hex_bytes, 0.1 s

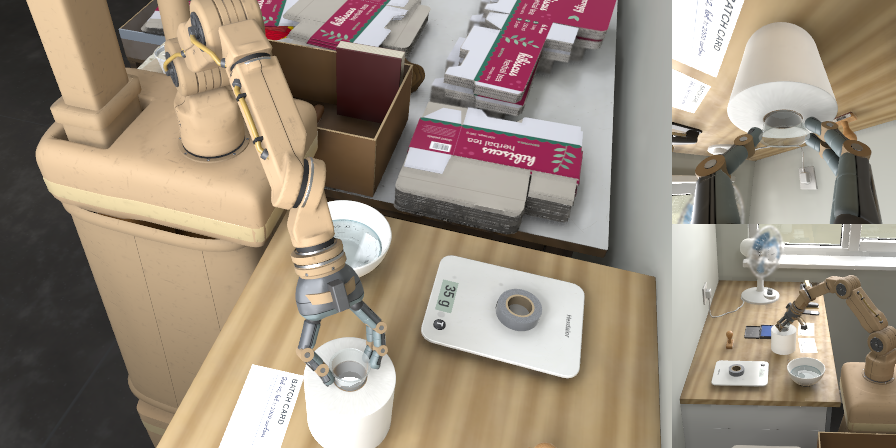R 11 647 403, 25 84 -49, 90 0 44, 42, tips 0 -29 122, 10 27 123, -10 28 123. Camera 764, -1 71 70, 100 1 0

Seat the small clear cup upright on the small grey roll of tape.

7CF7FD7BC800800800C0880080C8068007ED7FF8007F3800
